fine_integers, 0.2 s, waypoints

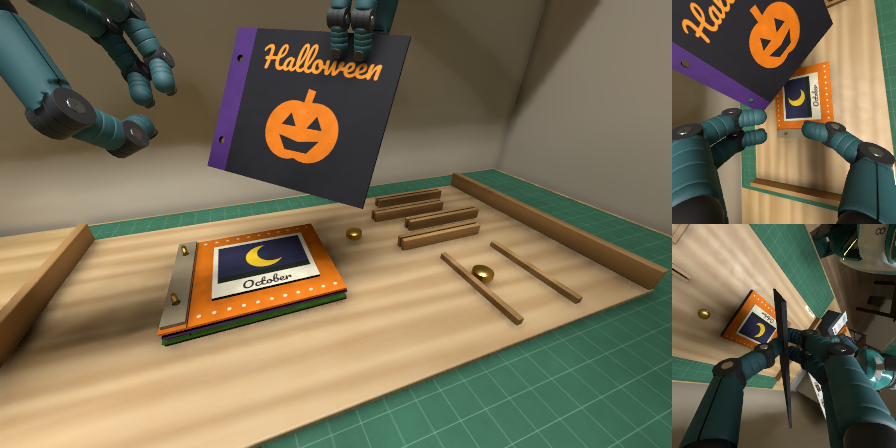R 478 -143 259, -35 47 -81, -61 54 58, 0, tips 0 -7 144, 12 7 146, -12 8 146. L 456 31 211, 34 -49 -81, -90 8 -43, 34, tips 0 26 130, 12 -25 131, -12 -25 131. Base. Head -19 30. Camera 193 -29 245, 82 -28 -50, -32 -95 0
47752,-14321,25916,11278,-26225,-9082,0,0,-713,14429,1152,743,14584,-1151,769,14623,45591,3144,21065,18601,-22805,9647,3407,0,2641,12968,1152,-2487,13085,-1151,-2465,13084,0,0,0,-3240,5248

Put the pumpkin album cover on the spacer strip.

45460,-10656,27162,9255,-25820,-10245,0,0,1644,12956,1152,-1209,13552,-1151,-1197,13558,45109,2478,23716,14661,-26069,11782,3419,0,2710,12966,1152,-2470,13072,-1151,-2475,13075,-38,1,1,-3192,5149
